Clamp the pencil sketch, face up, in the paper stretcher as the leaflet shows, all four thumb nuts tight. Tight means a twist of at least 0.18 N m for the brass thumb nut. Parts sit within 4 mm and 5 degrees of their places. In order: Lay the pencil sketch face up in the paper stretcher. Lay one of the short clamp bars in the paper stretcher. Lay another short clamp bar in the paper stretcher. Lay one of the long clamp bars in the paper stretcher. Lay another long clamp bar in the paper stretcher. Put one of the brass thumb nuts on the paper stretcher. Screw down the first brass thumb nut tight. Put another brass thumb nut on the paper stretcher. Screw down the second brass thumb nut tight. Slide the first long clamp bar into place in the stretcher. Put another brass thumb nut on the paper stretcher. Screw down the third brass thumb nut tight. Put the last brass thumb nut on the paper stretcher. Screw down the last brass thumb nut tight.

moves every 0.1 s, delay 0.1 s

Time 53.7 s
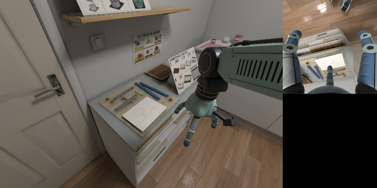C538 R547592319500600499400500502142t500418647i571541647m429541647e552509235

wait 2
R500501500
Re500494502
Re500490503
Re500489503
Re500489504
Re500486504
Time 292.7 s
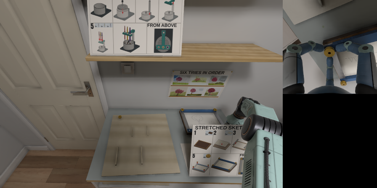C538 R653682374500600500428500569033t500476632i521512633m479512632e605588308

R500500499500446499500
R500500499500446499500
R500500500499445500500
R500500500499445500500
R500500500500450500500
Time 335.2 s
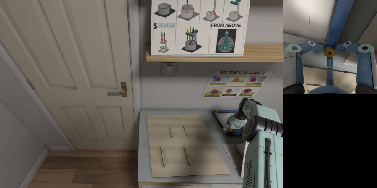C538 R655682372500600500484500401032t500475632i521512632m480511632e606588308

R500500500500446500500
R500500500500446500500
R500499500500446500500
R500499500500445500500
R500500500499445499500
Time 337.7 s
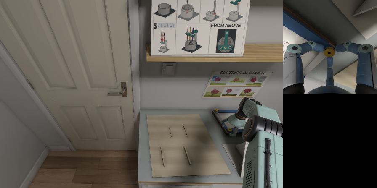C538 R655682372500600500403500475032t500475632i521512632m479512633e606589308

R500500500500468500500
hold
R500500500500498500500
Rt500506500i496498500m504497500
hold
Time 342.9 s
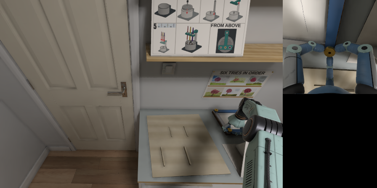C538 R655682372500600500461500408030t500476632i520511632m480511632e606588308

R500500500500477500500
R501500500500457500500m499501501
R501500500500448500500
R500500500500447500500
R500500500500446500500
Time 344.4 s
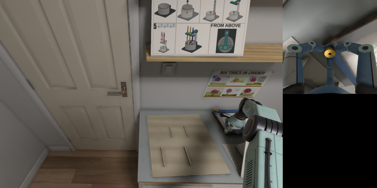C538 R655682373500600501583499556032t500476632i521512632m479512633e606588308

R500500500499447500500
R500500500500446500500
R499500500500446500500
R499500500500446500500
R500500500500450500500
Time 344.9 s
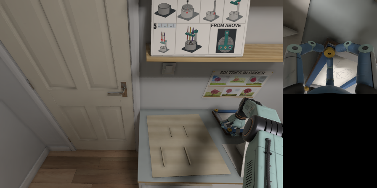C538 R655682372500600500497500600032t500476632i521512632m479512633e606589308

R500500500500469499500
R500500500500489499500
hold
Rt500505500i496498500m504497500
hold
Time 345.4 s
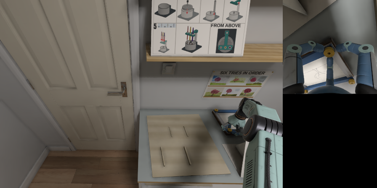C538 R655682372500600500451500587032t500476632i521512632m479512633e606588308

Rm504497500
Rt500499500i499500500m501500499
Rt500501498i497499498m503498497
Rt500503498i496497497m505497496
R500500500500503500500
R500500500500522500500t500504499i496498499m505497498
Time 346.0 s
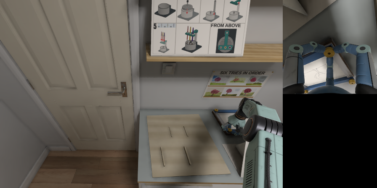C538 R655682372500600500452500588022t500480631i515509631m483510631e606588308

R500500500500543501500t500504498i496498498m506496497
R500500500500553501500t500505498i495498498m506495497
R500500500500555500500i494497496m507494495
R500500500500555500500t500506497i493496496m508494495
R500500500501555500500i492495495m509493494
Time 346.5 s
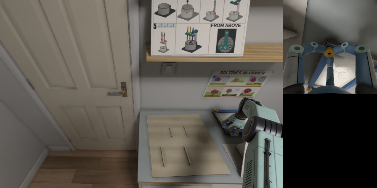C538 R655682372500600500523500597021t500481632i515509631m484510632e606589308

R500499499501555500500
R499499499501555500500t500506497
R499500500500555500500
R499500500500554500500
R499499500501554500500
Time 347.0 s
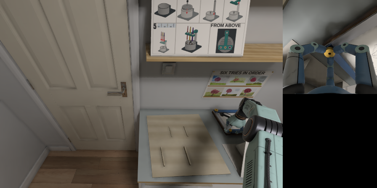C538 R655682372500600500595500530020t500481631i515509631m485511631e606589308

R499499499501555500500
R499500500500555500500
R499500500500555500500i491496494m507492495
R499499500501555500500
R499500500501551500500
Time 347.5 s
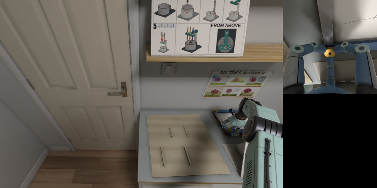C538 R655682372500600500575500434021t500481632i516508631m485511631e606589308

R499500500500532500500t500505497i489499494m505493496
R499500500500512500500i487501493m506491495
Ri487502494
Ri487503494m505491496
Rt500506497i484502492m507489494
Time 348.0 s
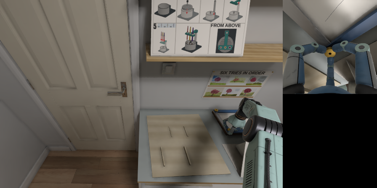C538 R655682372500600500535500406020t500482631i518505631m486511631e606589307

Rt500512493i477498485m514485487
R499500499500502500500t500515490i474495480m518483482
R499500499500508500500
R499500499500514500500i474496480m518483483
R499501499500517500500i474497481
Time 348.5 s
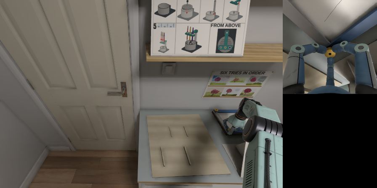C538 R655683372500600500527500404018t500483631i516505630m486510631e606589307

R498501499500518500500
R498501499500518500500
R498501499500516500500
R498501499500510500500
Rt500513491i474499481m517481483
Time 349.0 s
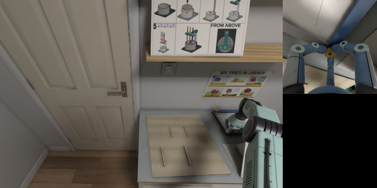C538 R655683372500600500499500400018t500483630i516504630m486511631e606589307

hold
R498501499500501499500
Ri473500481
hold
Rt500510494i478498485m516487488
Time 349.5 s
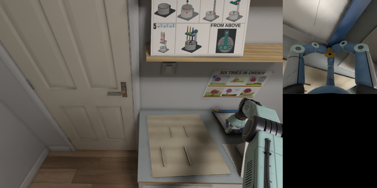C538 R655683372500600500495500400018t500483630i516504630m486511630e606589307

Rt500503498i492499496m505494497
Rt500499500i501500500m499500500
Rt500497500i502502500m497501500
R499501500500500500500t500496500i503504500m495502500
Rt500494501i503506501m494501501
Ri503506502
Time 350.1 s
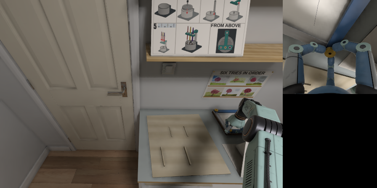C538 R655683372500600500495500400025t500480631i520504630m484512631e606589308

Ri502508502m497500501
Rt500499501i500504501m498500501
hold
hold
R500496500t500492502i510506506m489506506
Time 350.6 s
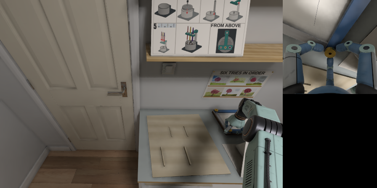C538 R655683372500600500495500400034t500475632i522512632m479513632e606589308

R500492500t500488509i512507511m487507511
R500486500t500484513i512507511m488506511
R498481499t500489510i508505508m491504508
R492476500
R483475500t500498501
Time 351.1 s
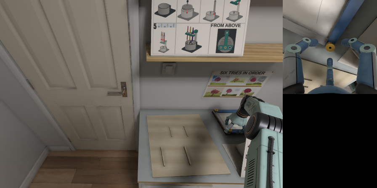C538 R654676372500600500495500400068t500458645i536521645m464521645e605584307

R470475501
R459474501
R454473501
R454473501
R455475500
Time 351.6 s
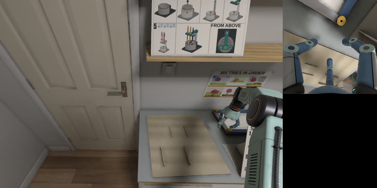C538 R635662373501600500495500400070t500457646i537521646m462521646e595563306

R457476500
R467481501
R479488501
R490495501
hold
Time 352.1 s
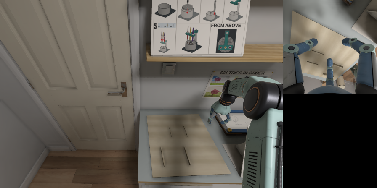C538 R617652373501600500495500400070t500457646i537521646m462521646e583549304

R500500500
hold
hold
hold
hold
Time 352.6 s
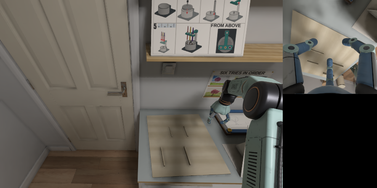C538 R617652373500600500495500400070t500457646i537521646m462521646e583550304

hold
hold
hold
hold
hold
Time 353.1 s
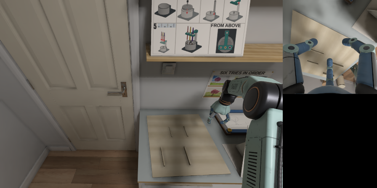C538 R617652373500600500495500400070t500457646i537521646m462521646e583550304

done
